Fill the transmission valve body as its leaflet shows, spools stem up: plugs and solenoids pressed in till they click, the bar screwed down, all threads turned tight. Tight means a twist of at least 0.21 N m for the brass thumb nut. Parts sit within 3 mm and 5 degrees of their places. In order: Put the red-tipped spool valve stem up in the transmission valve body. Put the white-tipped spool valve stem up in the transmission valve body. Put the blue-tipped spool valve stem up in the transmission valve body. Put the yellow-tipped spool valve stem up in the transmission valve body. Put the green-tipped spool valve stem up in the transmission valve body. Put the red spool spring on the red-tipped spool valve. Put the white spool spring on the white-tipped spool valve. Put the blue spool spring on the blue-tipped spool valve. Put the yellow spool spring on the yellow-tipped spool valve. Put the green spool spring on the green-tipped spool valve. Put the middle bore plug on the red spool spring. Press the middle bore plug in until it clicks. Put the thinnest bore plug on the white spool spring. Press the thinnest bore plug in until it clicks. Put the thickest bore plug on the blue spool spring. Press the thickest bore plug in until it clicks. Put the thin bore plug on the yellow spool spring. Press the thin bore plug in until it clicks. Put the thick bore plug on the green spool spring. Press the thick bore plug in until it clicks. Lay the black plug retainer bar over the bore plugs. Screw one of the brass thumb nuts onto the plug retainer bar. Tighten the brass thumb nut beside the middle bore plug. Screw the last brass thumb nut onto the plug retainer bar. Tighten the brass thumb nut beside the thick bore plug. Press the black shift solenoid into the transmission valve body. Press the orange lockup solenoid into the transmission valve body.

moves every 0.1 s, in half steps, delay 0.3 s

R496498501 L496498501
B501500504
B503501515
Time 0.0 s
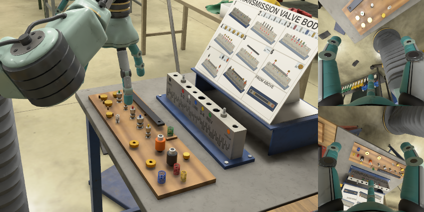C528 R480589441500600500463500593142t500418647i571541647m429541647e459554379 L444590538500600500537500407142t500582647i571459647m429459647e398542590

R498496502 L498498502 B506502530
B509503544
B512503556
B513504566
R497498501 B514505573
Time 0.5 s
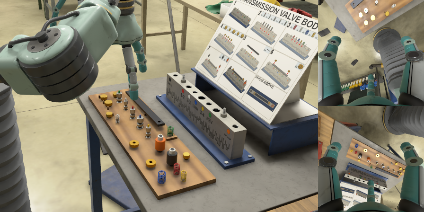C528 R482589449500600500457500590142t500418647i571541647m429541647e463554384 L441589544500600500543500410142t500582647i571459647m429459647e394542593

B515505577
B516505577
B515505573
B513504566
B511503556
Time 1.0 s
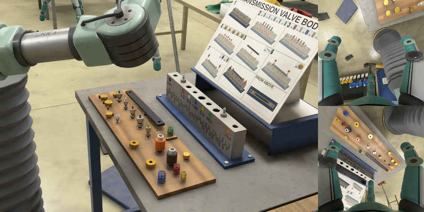C528 R489589487500600500436500577142t500418647i571541647m429541647e486554417 L426590569500600500564500423142t500582647i571459647m429459647e370542604

B509503544
B506502530
B503501515
hold
hold
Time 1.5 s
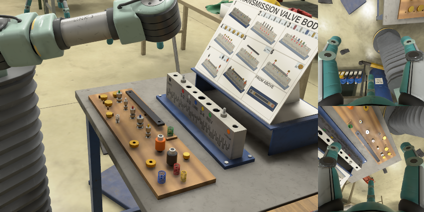C528 R488589519500600500422500563142t500418647i571541647m429541647e500554452 L409590586500600500578500438142t500582647i571459647m429459647e345542609

hold
hold
hold
hold
hold
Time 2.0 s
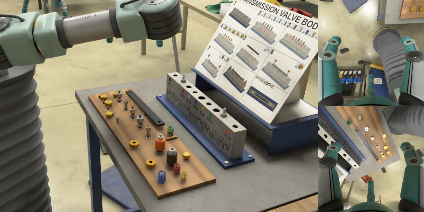C528 R488589521500600500421500561142t500418647i571541647m429541647e501554457 L408589587500600500579500439142t500582647i571459647m429459647e342542609

hold
E499500
E485500
E458501
E424503
E399504
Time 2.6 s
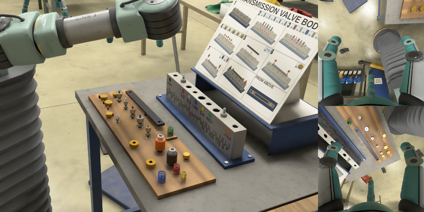C528 R488589521500600500421500561142t500418647i571541647m429541647e501554457 L408590587500600500579500439142t500582647i571459647m429459647e342542609

E393504
E410503
E443502
hold
hold
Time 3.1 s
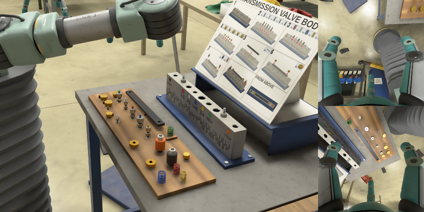C528 R488589521500600500421500561142t500418647i571541647m429541647e501554457 L408590587500600500579500439142t500582647i571459647m429459647e342542609

hold
hold
hold
hold
R494514497500506500500t500505500i496498500m504498500
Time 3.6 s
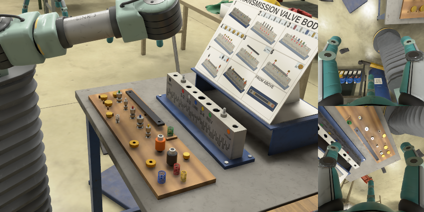C528 R488589521500600500421500561142t500418647i571541647m429541647e501554457 L408590587500600500579500439142t500582647i571459647m429459647e342542609

R493532495500510500500t500512500i490494500m510494500
R491550494500518500500t500511500i490494500m510494500
R491554494500524500500t500509499i491495499m509495499
R491556494500528500500t500506500i491495500m509495500
R491554493500530500500t500505500i490494500m510494500
R491554493500530500500t500506500i490494500m510494500
R489554492500530500500t500507500i490494500m510494500
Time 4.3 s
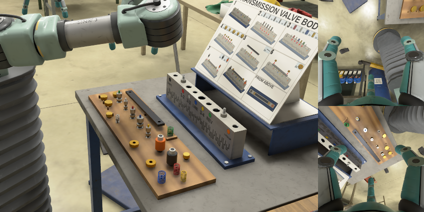C528 R487596521500600500426500568121t500431647i559534647m441534647e502559456 L408590587500600500579500439142t500582647i571459647m429459647e342542609

R489556494500530498500t500508500i490494500m510494500
R489556494500530500500t500508500i490494500m510494500
R491556494500530500500t500508500i490494500m510494500
R491554493500530500500t500508500i489494500m511494500
R491554493500530500500t500508500i489494500m511494500
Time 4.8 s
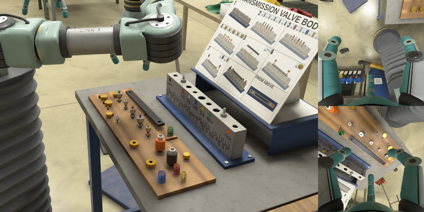C528 R485608519500600500443500582091t500442647i544525647m456525647e503568454 L408590587500600500579500439142t500582647i571459647m429459647e342542609

R489554492500528500500t500511500i489494500m511494500
R491552494500522498500t500512500i489494500m511494500
R491548494500516498500t500512500i495497500m505497500
R493532495t500512500i495497500m505497500
R494516497t500513500
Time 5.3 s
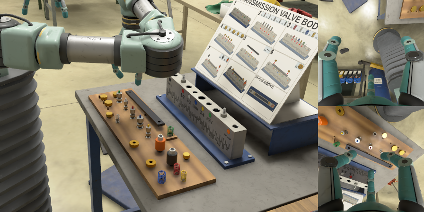C528 R484620518500600500461500592057t500455647i528516647m472516647e503576453 L408590587500600500579500439142t500582647i571459647m429459647e342542609

Rt500503499i494497498m506497498
Rt500513495i481489491m519489491
Rt500504499i496497498m504497498
Rt500513495i488493493m512493493
Rt500498502i510506504m490506504
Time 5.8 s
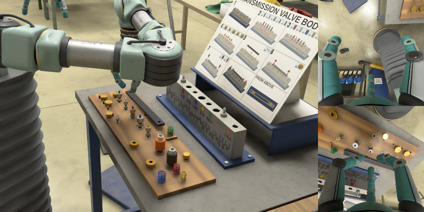C528 R483626518500600500468500595032t500473647i520512647m480512647e503580452 L408590587500600500579500439142t500582647i571459647m429459647e342542609

Rt500496503
R496494499
R494494499
hold
hold
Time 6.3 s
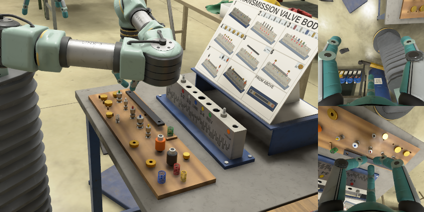C528 R483626518500600500468500595021t500479645i515509645m485509645e503580452 L408590587500600500579500439142t500582647i571459647m429459647e342542609

hold
R502524500
R508554503
R510584502
R510596504t500505500i497498501m502498501
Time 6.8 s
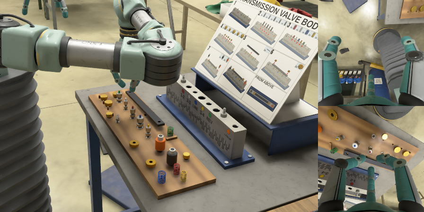C528 R483626518500600500468500595029t500477647i520511646m480511646e503580452 L408590587500600500579500439142t500582647i571459647m429459647e342542609

R504588501t500506500i491495501m509495501
R500570500t500506500
R498542500t500506500i494497500m506497500
Rt500503499i497498498m503498498
Rt500505498i493496496m507496496
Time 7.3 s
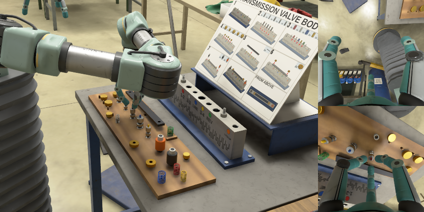C528 R485643518500600500468500595019t500482647i515509647m485509647e502588451 L408590587500600500579500439142t500582647i571459647m429459647e342542609

Rt500507496i490494494m510494494
Rm510494494
Rt500508496i489494494m511493494
R496486499t500509496i488493494m512493494
R496468497i487493493m512492493
R504446501500502500500
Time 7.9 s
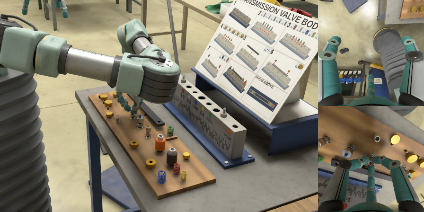C528 R485647518500600500468500595012t500485646i512507646m488507646e501591450 L408590587500600500579500439142t500582647i571459647m429459647e342542609

R519432507500506500500
R542426515500512500500
R567424525500520500500
R588428532500528500500
R600432536500532500500
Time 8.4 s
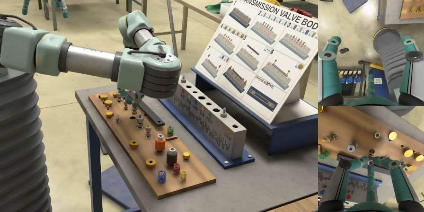C528 R487639519500600500470500595011t500485646i511507646m488507646e502588450 L408590587500600500579500439142t500582647i571459647m429459647e342542609

R606440537500534500500
R610444537500532500500
R611450538500532498500
R611458538500530498500
R598472534500526498500
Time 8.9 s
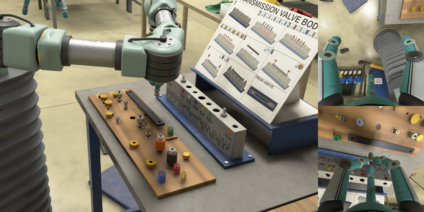C528 R506626525499600500489500599011t500485646i511507646m488507646e503580455 L408590587500600500579500439142t500582647i571459647m429459647e342542609

R577490526500518498500
R550502518500510498500
R525504508
hold
hold
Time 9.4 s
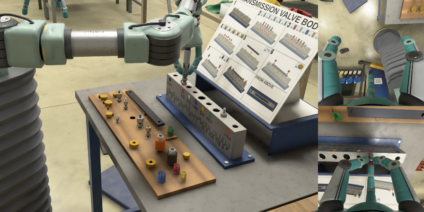C528 R527620532499600500507500600011t500485646i511507646m488507646e503574466 L408590587500600500579500439142t500582647i571459647m429459647e342542609

hold
hold
R498500502
R499506504
R499512504
R498518502
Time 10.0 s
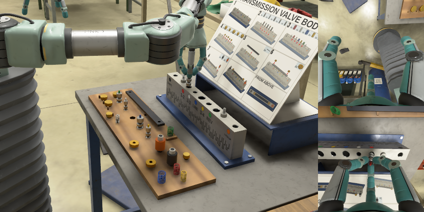C528 R529621533500600500508500600011t500485646i511507646m488507646e502574468 L408590587500600500579500439142t500582647i571459647m429459647e342542609

R498524502t500510495i489494494m513494493
R496528499t500508496i491495495m510495495
R496528499t500503499i497498499m503498499
R496524499t500499500i501500500m499500500
R496516499t500498500i502501500m498501500
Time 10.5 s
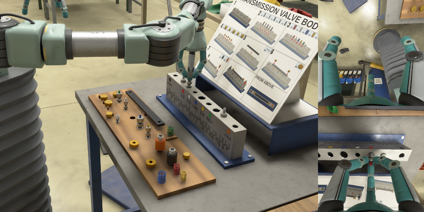C528 R530624534500600500508500600011t500485646i511507646m488507646e502576469 L408590587500600500579500439142t500582647i571459647m429459647e342542609

Rt500497499i502501499m497501499
R496500499t500496500i503502500m496502500
Rt500496500i505503500m495503500
hold
hold
